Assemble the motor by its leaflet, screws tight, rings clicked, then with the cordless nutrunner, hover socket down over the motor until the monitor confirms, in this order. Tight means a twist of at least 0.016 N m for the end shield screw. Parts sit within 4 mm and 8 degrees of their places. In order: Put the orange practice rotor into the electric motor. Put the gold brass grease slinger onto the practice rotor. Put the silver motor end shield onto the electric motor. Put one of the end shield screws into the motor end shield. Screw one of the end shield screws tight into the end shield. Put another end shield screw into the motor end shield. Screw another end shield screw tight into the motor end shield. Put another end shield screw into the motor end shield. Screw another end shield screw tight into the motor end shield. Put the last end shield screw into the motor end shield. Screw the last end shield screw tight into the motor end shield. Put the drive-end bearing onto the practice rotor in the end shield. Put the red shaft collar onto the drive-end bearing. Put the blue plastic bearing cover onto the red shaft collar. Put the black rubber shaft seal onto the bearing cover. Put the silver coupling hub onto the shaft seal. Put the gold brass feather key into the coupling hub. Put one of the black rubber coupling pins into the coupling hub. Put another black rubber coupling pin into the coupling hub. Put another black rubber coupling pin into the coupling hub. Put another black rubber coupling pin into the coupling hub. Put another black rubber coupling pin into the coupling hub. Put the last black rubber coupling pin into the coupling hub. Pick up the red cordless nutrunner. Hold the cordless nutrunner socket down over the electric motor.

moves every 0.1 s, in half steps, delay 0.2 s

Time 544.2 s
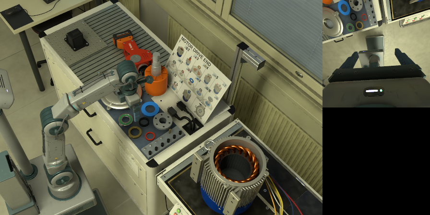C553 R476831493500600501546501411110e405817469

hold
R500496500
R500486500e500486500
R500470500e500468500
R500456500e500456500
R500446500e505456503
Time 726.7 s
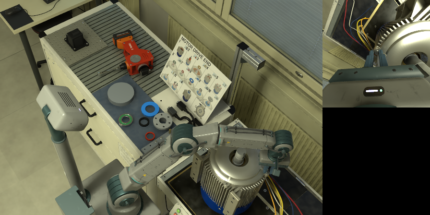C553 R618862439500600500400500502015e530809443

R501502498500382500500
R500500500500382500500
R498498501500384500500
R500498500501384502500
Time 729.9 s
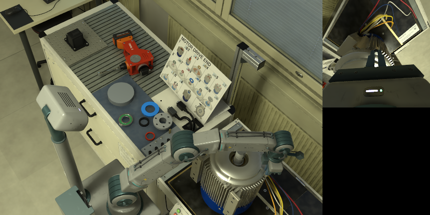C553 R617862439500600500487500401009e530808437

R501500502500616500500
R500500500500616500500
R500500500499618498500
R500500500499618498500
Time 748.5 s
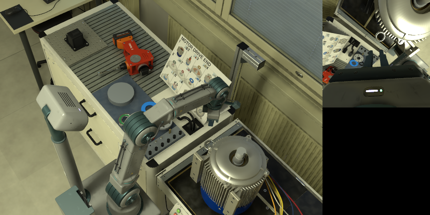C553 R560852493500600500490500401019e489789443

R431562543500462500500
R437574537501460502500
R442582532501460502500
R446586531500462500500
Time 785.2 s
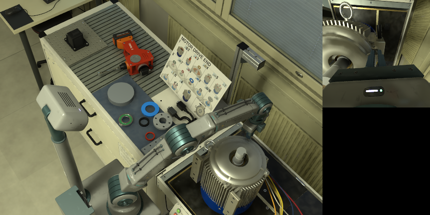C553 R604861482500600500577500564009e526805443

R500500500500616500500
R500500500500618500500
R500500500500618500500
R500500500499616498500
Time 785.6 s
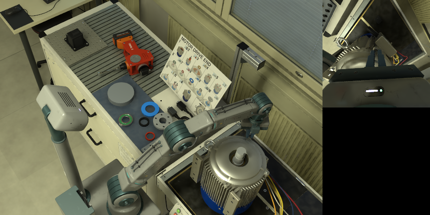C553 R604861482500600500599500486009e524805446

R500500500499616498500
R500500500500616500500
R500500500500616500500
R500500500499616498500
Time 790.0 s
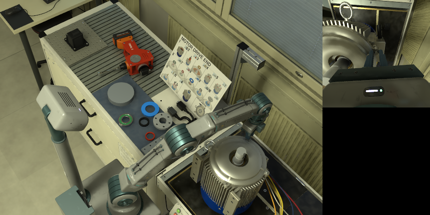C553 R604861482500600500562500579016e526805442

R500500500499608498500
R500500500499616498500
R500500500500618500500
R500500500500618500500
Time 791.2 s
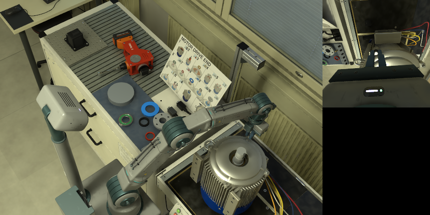C553 R604861482500600500556500417010e523805450

R500500500499616498500
R500500500498616499500
R500500500500616500500
R500500500500616500500
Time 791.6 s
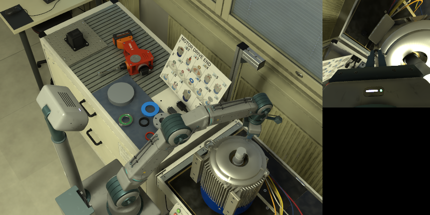C553 R604862482500600501476501403010e521805453

R500500500499618498500
R499500498500618500500
R499500498500616500500
R498500499500616500500
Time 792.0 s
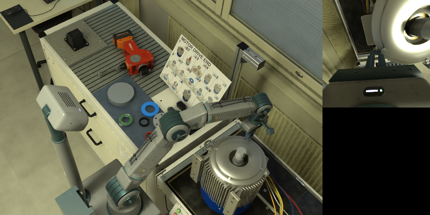C553 R604862482500600500412500453010e520806457

R498500499499616498500
R498500501499610498500
R498500501498570501500
R498500501500528500500
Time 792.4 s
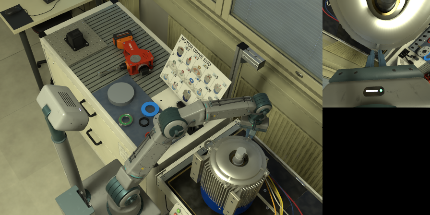C553 R604862482500600501406500534010e519807461

R498500499500504500500
hold
R500500500500500500500
hold
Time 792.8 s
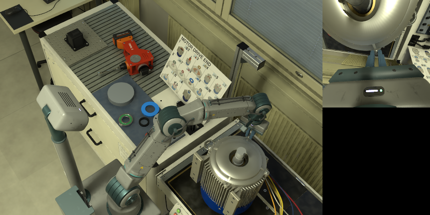C553 R604862482501600501421500562010e518807463

hold
hold
R498500501498452501510
R498500501499406502506
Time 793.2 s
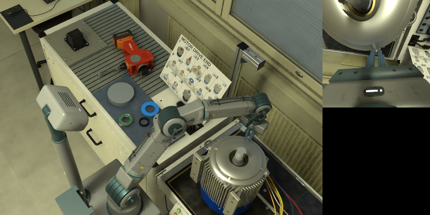C553 R604862482501600501421500562010e518807463

R499500498501384502500
R501500498500384500500
R499500498500384500500
R498500501501384502500
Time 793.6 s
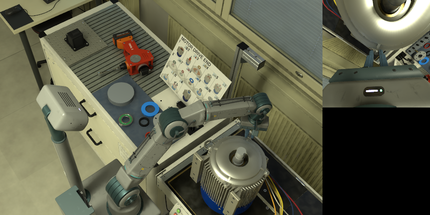C553 R604862482500600500400500503016e519807460

R501500498501384502500
R503502497500384500500
R500502500500382500500
R498500501500382500500
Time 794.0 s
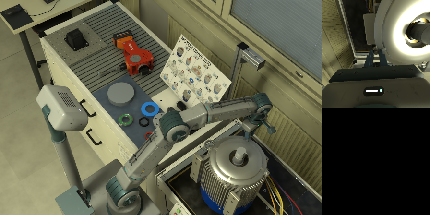C553 R604862482500600500431500428016e521806456

R501500498501384502500
R503502497499384502500
R502502499500384500500
R501500502500384500500
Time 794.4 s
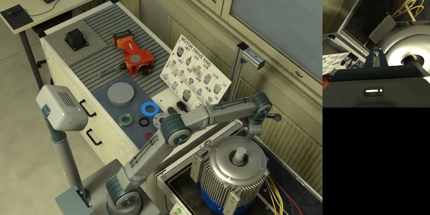C553 R604861482499600500507500400016e522805452

R500498500500384500500
R500500500500384500500
R500500500500384500500
R499500498500384500500
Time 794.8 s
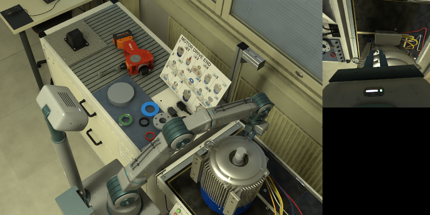C553 R604862482500600500579500438016e523805449

R500500500499382502500
R500500500499382502500
R500500500500384500500
R499500498502384499500
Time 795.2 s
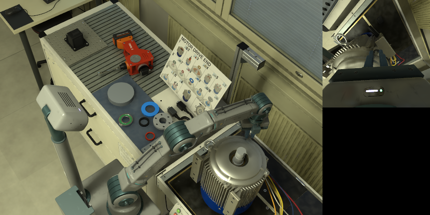C553 R604862482500600499598500518016e525805445

R501502498500384500500
R502502499500398500484
R501500502500476500500
R500500500500562500500
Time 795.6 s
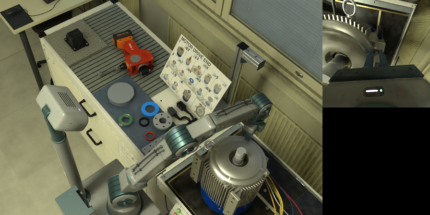C553 R604862482500600500554500584016e526806442

R500500500500608500500
R500500500500616500500
R499500498500616500500
R499500498499618498500
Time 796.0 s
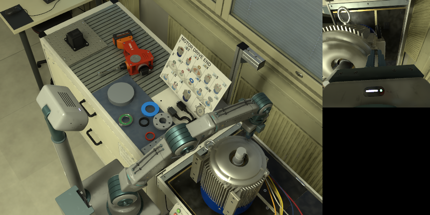C553 R604862482500600500583500556009e526806443

R499500498499618498500
R499500498500616500500
R499500498500616500500
R498500499500616500500
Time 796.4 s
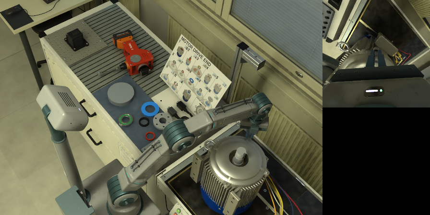C553 R604862482500600500597500476009e524805446

R498500499500616500500
R498500501500616500500
R498500501500618500500
R498500501500618500500
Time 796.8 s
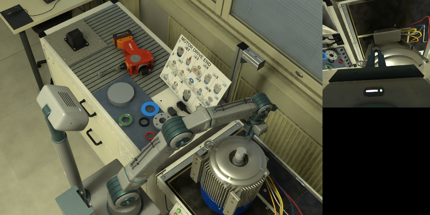C553 R604862482500600500547500412009e523805450

R498500501500616500500
R498500501500616500500
R498500501500616500500
R498500501500616500500
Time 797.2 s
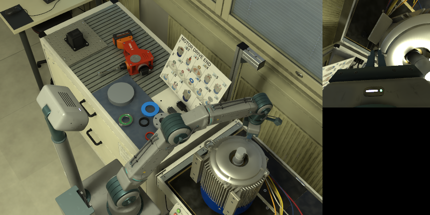C553 R604862482500600500466500406009e521805453

R498500501499616498500
R498500501499616498500
R498500501500616500500
R498498501500618500500
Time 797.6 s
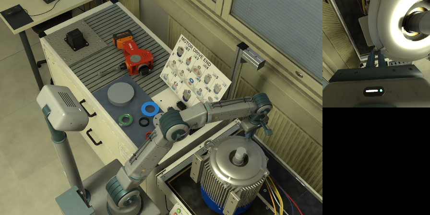C553 R604862482500600500407500462009e520806457

R498498501499618498500
R498498501499608498500
R498498501500570500500
hold
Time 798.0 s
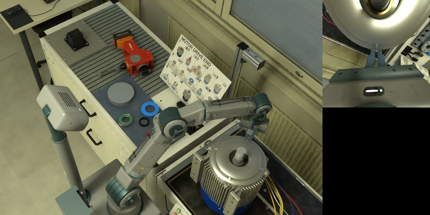C553 R604862482500600500410500544009e519807461

hold
hold
R500498500500454500510
R500498500500408500507
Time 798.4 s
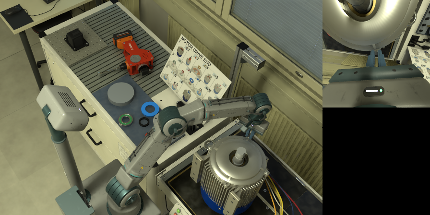C553 R604862482500600500421500561009e519807463

R500500500500384500500
R499500498498384501500
R500500500499384502500
R500500500501384502500
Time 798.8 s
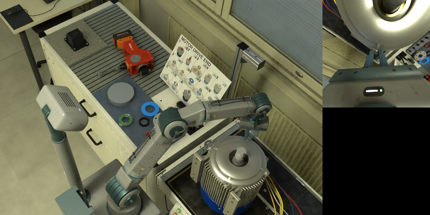C553 R604862482500600500400500503016e519806460

R501502498501382502500
R499500498500382500500
R500500500500384500500
R500500500501384502500
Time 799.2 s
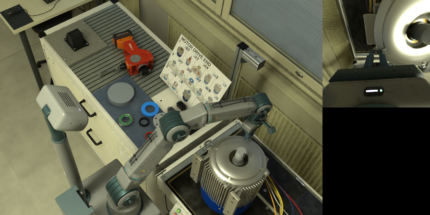C553 R604862482500600500431500428016e521806456

R501500498501384502500
R501502498500384500500
R502502499500384500500
R500500500500384500500
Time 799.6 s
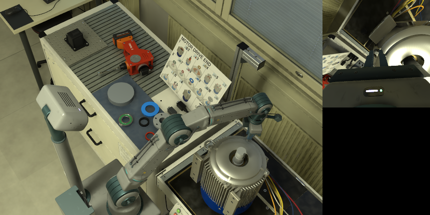C553 R604862482499600500507500400016e522805452

R500500500500384500500
R500500500500384500500
R500500500500382500500
R500500500498382501500
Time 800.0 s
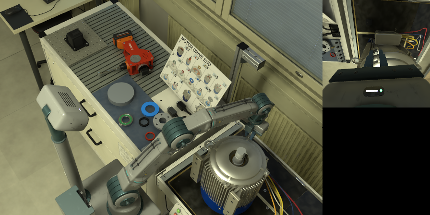C553 R604862482500600500579500438016e523805449

R500500500498384501500
R500500500501384502500
R500500500501384502500
R501500498500384500500
